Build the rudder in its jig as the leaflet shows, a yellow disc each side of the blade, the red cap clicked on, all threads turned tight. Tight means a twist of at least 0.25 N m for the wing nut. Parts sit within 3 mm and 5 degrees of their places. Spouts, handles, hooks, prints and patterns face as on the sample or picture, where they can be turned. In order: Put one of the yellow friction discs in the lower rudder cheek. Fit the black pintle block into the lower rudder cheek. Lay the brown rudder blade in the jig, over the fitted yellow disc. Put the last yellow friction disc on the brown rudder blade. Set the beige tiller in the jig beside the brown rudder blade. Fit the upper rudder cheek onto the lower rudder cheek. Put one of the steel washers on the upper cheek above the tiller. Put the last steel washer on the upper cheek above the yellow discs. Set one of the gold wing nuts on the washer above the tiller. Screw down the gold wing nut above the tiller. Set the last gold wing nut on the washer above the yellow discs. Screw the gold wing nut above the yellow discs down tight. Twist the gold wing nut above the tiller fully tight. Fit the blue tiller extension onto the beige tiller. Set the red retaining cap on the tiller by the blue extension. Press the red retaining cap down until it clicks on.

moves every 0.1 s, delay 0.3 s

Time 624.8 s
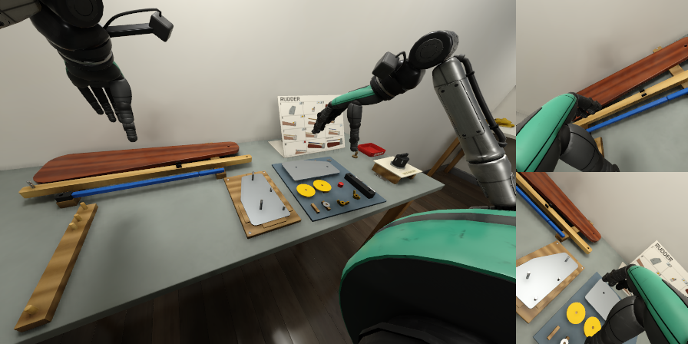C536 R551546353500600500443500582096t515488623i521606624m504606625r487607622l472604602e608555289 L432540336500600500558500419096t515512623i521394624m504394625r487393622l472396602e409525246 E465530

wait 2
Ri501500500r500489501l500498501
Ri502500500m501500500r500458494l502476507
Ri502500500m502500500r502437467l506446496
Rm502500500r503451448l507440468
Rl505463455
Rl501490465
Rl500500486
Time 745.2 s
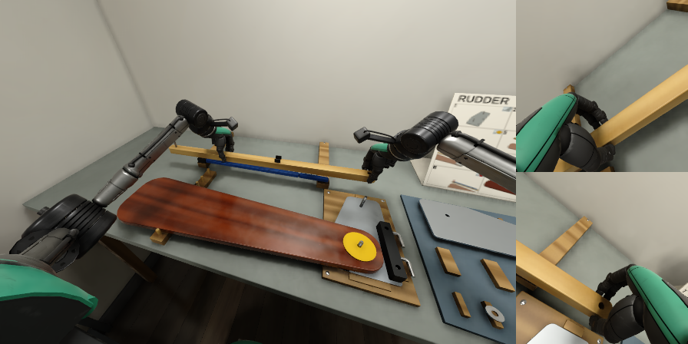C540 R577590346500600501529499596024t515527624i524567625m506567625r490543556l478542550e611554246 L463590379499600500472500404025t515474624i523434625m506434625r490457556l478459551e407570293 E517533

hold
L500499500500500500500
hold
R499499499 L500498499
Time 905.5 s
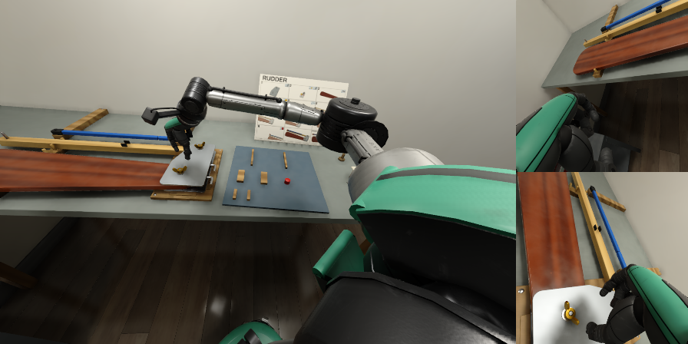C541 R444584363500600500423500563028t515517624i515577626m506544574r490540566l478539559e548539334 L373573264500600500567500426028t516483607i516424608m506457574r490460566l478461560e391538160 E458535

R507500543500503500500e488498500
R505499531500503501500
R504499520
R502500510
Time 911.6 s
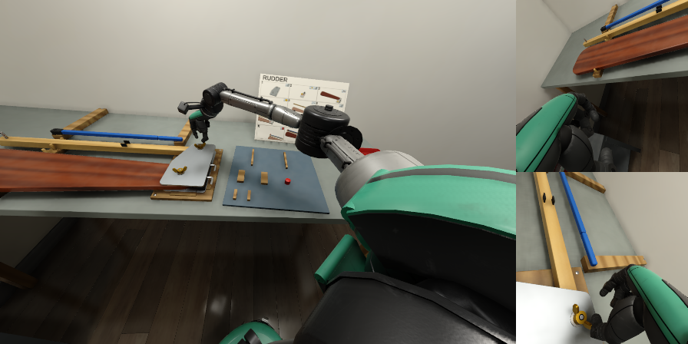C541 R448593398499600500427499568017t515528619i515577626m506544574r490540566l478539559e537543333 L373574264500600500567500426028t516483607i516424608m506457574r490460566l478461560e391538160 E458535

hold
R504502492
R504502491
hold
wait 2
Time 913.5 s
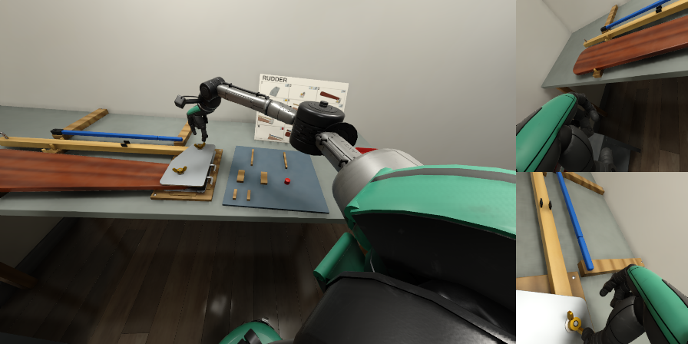C541 R446588399500600500427500568039t519506622i515577626m506544574r490540566l478539559e533542334 L373574264500600500567500426028t516483607i516424608m506457574r490460566l478461560e391538160 E458535

R503495490
R501497494
hold
hold
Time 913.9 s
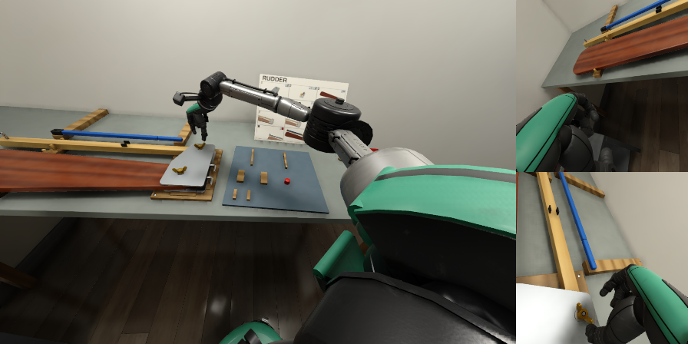C541 R448585392500600500427500568030t515515624i515577626m506544574r490540566l478539559e540540334 L373574264500600500567500426028t516483607i516424608m506457574r490460566l478461560e391538160 E458535

hold
Rt500499500i500501500m500500501
Rt500493501i501509501m500501509
Rt500483501i502518501m499514535
Rt500477500i507524499m499537547
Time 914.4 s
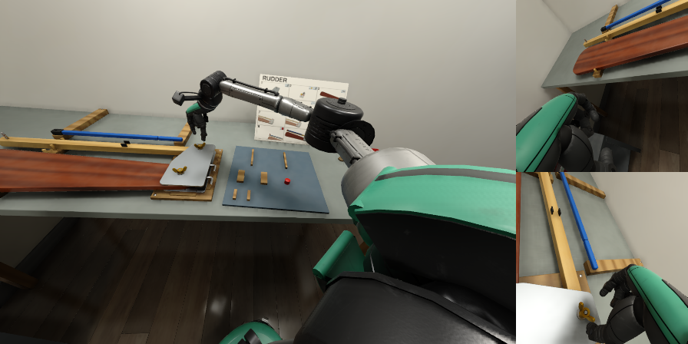C541 R449584391500600500427500568028t515517624i515577626m506544574r490540566l478539559e541540334 L373574264500600500567500426028t516483607i516424608m506457574r490460566l478461560e391538160 E458535

Rt500479497i506516498m501557537
Ri506510497m501542515
Rm501525501
Rm500511499
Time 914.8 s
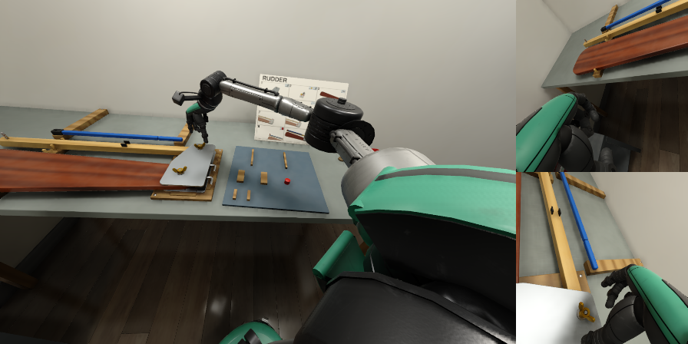C541 R449584391500600500427500568060t515501626i518595627m505557610r490540566l478539559e541540334 L373574264500600500567500426028t516483607i516424608m506457574r490460566l478461560e391538160 E458535

Rt500499500
hold
hold
hold
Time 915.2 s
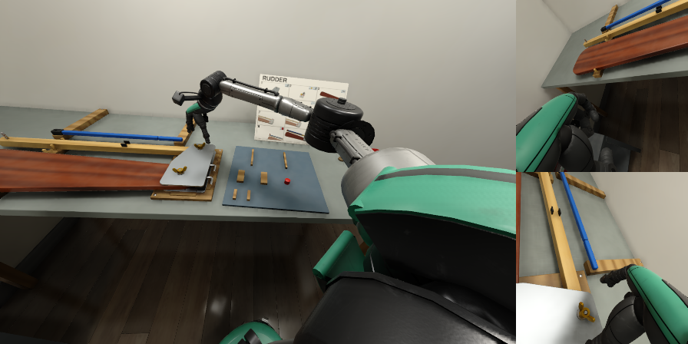C541 R449584391500600500427500568096t515488623i524601626m506604625r490540566l478539559e541540334 L373574264500600500567500426028t516483607i516424608m506457574r490460566l478461560e391538160 E458535

hold
Lt501502504i500496506m500500505
Lt503510513i502486515m499496523
Lt500519516i505477515m499473543
Lt496524511i507478508m500448543
Lt498518504m501443525
Lt499509500i503496500m501468506
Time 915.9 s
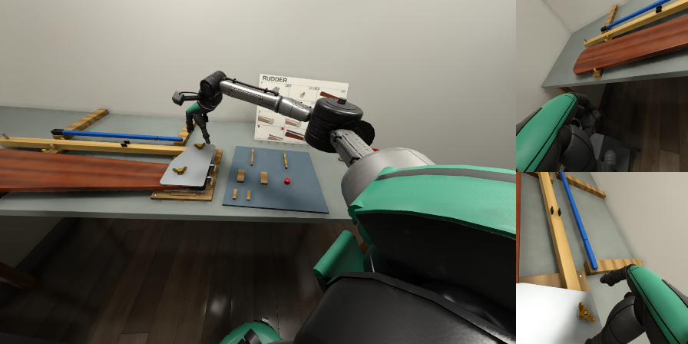C541 R449584391500600500427500568096t515488623i524601626m506606625r490540566l478539559e541540334 L373574264500600500567500426040t519489616i517412620m505456591r490460566l478461560e391538160 E458535

Lt500504499i501499500m501484499
hold
hold
hold
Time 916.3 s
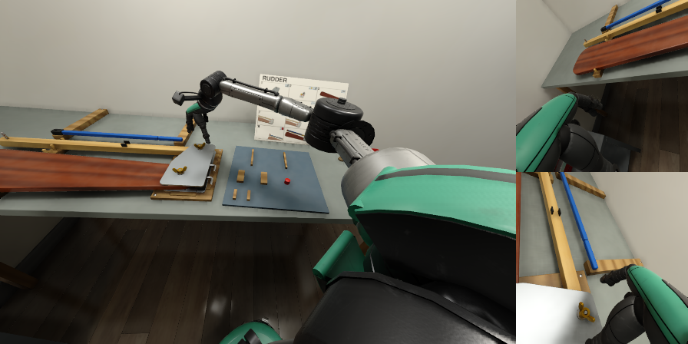C541 R449584391500600500427500568096t515488623i524601626m506606625r490540566l478539559e541540334 L373574264500600500567500426096t516511623i523395624m506399626r490460566l478461560e391538160 E458535

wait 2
B503502496
B507507490
B512512482
B517516475
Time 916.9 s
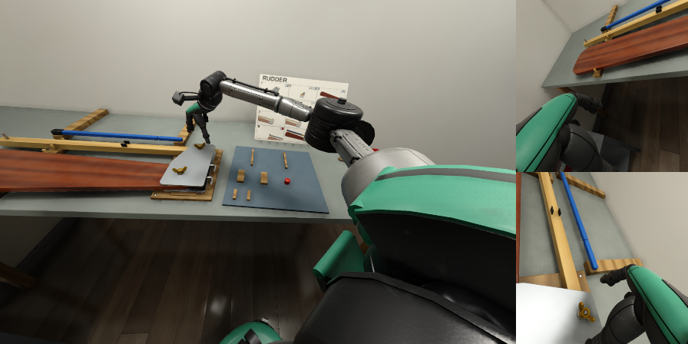C541 R449584391500600500427500568096t515488623i524601626m506606625r490540566l478539559e541540334 L373574264500600500567500426096t515512623i523395624m506394625r490460566l478461560e391538160 E458535

B522520468
B526523462
B530526457
R500500501 B533529452
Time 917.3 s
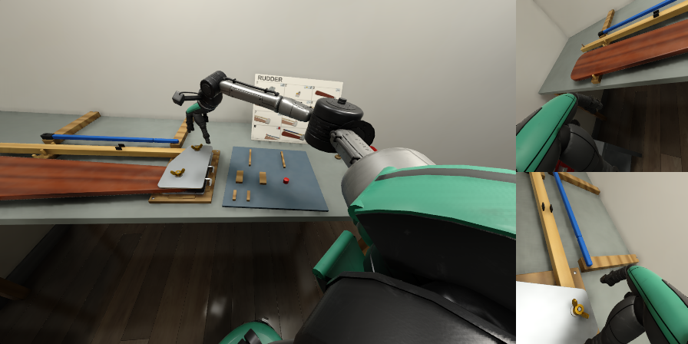C541 R448584392500600500427500568096t515488623i524601626m506606625r490540566l478539559e541540334 L373573264500600501567500426096t515512623i523395624m506394625r490460566l478461560e390538161 E458535

B536532448
B538533445
B540534443
B540535442
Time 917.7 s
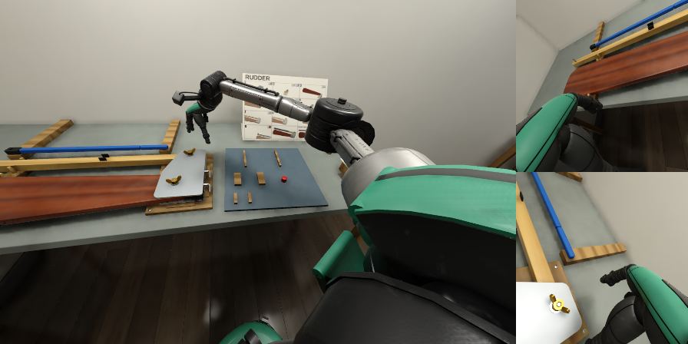C541 R449584391500600500427500568096t515488623i524601626m506606625r490540566l478539559e541540334 L373573264500600500567500426096t515512623i523395624m506394625r490460566l478461560e390538161 E458535

B541536442
B540535442
B539534443
B537532446
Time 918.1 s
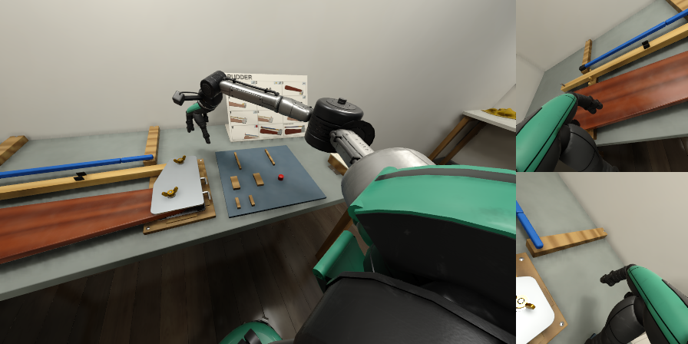C541 R449584392500600500427500568096t515488623i524601626m506606625r490540566l478539559e541540334 L373574264500600500567500426096t515512623i523395624m506394625r490460566l478461560e387538163 E458535

B535530450
B532528455
B528525460
B523521465
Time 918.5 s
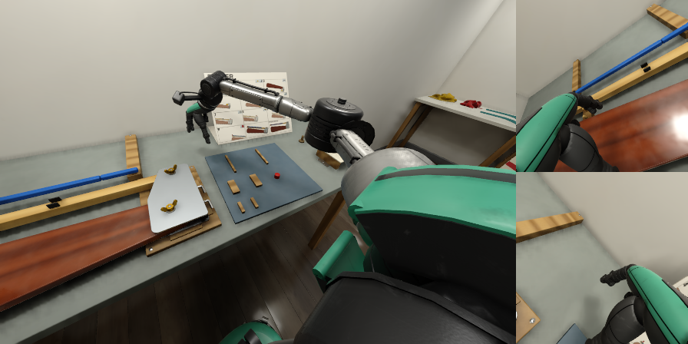C541 R449584392500600500427500568096t515488623i524601626m506606625r490540566l478539559e542540334 L373574264500600500567500426096t515512623i523395624m506394625r490460566l478461560e391538161 E458535

B519517471
B514514479
B509509486
B505504493
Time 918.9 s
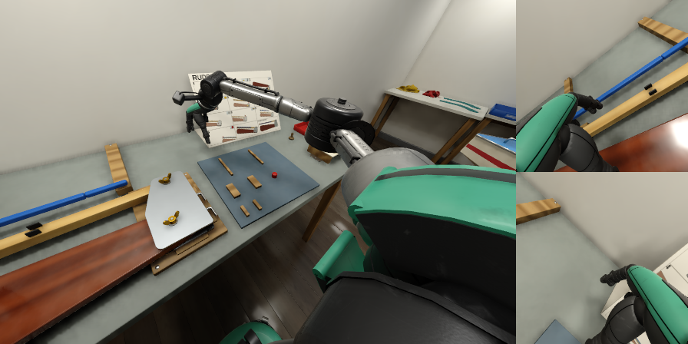C541 R449584391500600500427500568096t515488623i524602626m506606625r490540566l478539559e542540334 L373574264501600500567500426096t515512623i523395624m506394625r490460566l478461560e391538160 E458535

hold
hold
hold
hold
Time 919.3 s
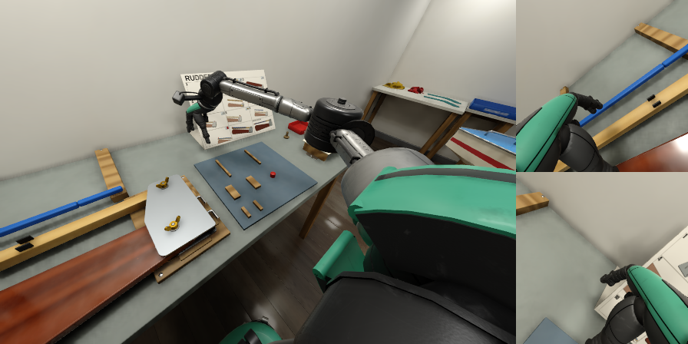C541 R449584391500600500427500568096t515488623i524602626m506606625r490540566l478539559e542540334 L373574264501600500567500426096t515512623i523395624m506394625r490460566l478461560e391538161 E458535

hold
hold
hold
hold
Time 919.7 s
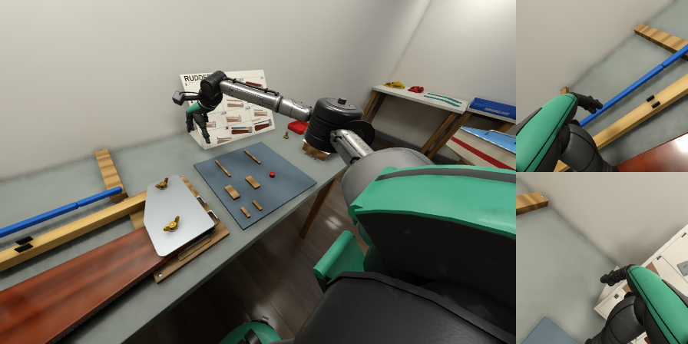C541 R449584392500600500427500568096t515488623i524602626m506606625r490540566l478539559e541540334 L373574264500600500567500426096t515512623i523395624m506394625r490460566l478461560e391538160 E458535

hold
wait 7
R497499494t500507502i500501500m500498501 L493500498t500493501i500504501m500502500
R492499487t500513502i500495500m500492500 L484501495t500487501i500511501m500508500
R485498478500501500500t500516501i500490500m500488500 L472503491t500484501i500515501m500513500
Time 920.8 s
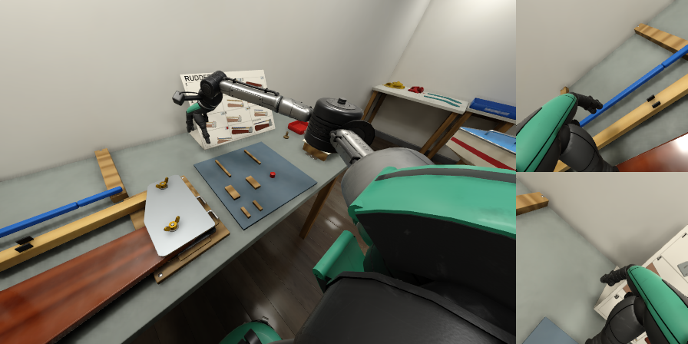C541 R449584392500600500427500568096t515488623i524602626m506606625r490540566l478539559e541540334 L373574264500600500567500426096t515512623i523395624m506394625r490460566l478461560e391538160 E458535

R479498469t500512500i500490500m500489500 L462505487t500486500i500512500m500512500
R475497462500502500500t500509499i500491499m500488500 L454506485t500486500i500511500m500512500
R472497457t500511500i500490500m500488500e487496500 L449506484t500487500i500512500m500512500
R471497456500501500500t500514500i500489500m500488500e484495499 L447505484t500487500i500512500m500512500
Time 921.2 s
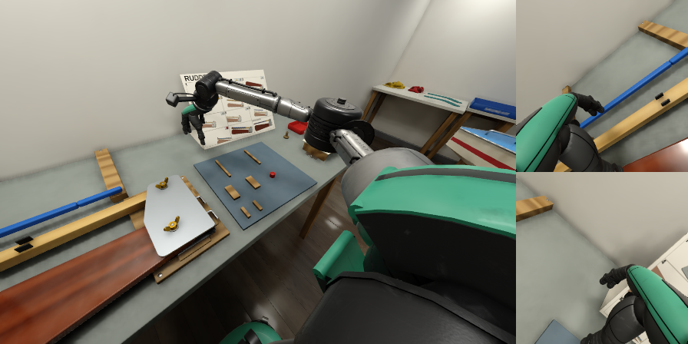C541 R445584386500600500427500569082t515500625i523596626m506598625r490540566l478539559e541540334 L366574262500600500567500426081t515500624i523406626m506402625r490460566l478461560e391538159 E458535

R471497456500502500500t500513500i500488500m500488500e481496498 L447506484t500496500i500511500m500512500
R471497456t500510500i500489500m500488500e476497498 L448506484500500501500t500498500i500505500m500510500
R472498456499501499500t500498500i500499500m500499500e474498497 L449507485t500498500i500503500m500505500
R472498456499502499500t501507499i500496499m500496499r500500499l501500499e472498495 L450509489m500503500
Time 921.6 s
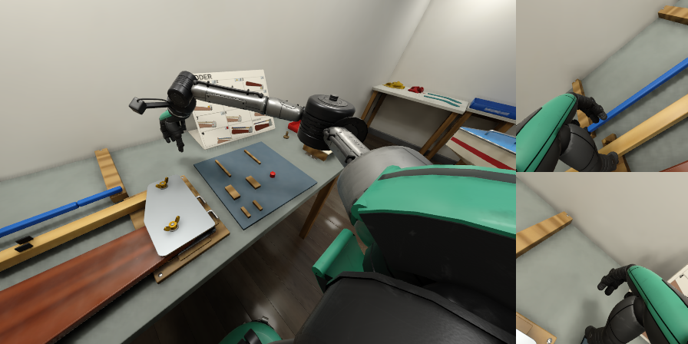C541 R434583368500600500429500570054t515514624i523583626m506583625r490540566l478539559e536538334 L345577255501600500567500426049t515484624i523421625m506417625r490460566l478461560e392539158 E458535

R471496456500502500500t500501500i500497500m500497500r499500500l501500500e472496493 L453510495t500499500i500502500l501500499
R471497456t500503500i500495500m500495500e470496491 L460514504t500491499i500506499m500506499r500500498l501500498
R472498458500501500500t500499500i500499500m500499500r500500501l500500501 L468517512t500499500i500501500m500501500r500500499l501500500
R472502467500502500500t501513497i500494499m500495498r500500499l500500499 L479515514i500498500m500499500r500500501
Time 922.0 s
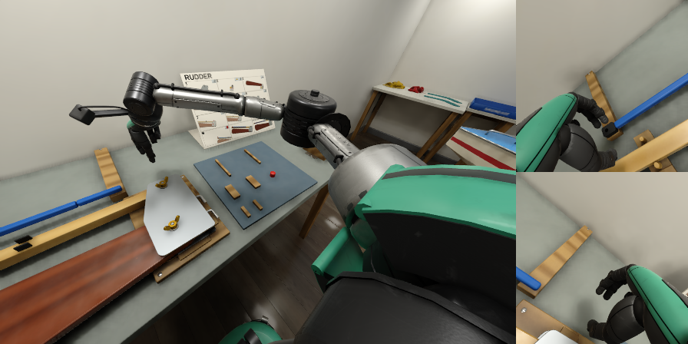C541 R423582351500600500430500572040t515520624i524575626m506575625r490540566l478539559e525537332 L325579249501600500567500426039t515481624i523427625m506426625r490460566l478461560e390540164 E458535

R472506478t500501500i500498500m500498500r501500500l500500501 L488511512r500500501l500500501
R475510492t500506499i500496500m500496500r500500499l500500499 L495505508
R478513503t499495501i500501500m501501501r500500501l500500501
R485513509i500501500
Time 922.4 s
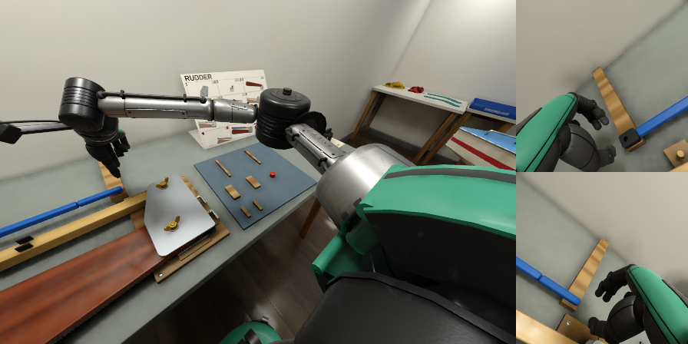C541 R409582331500600500433500574028t516526624i524570625m506570625r490540566l479539559e511536328 L308587251501600500567500426034t515477624i523429625m506429625r490460566l479461559e387542178 E458535

R490509510
R495505506
hold
R501500500500501500500
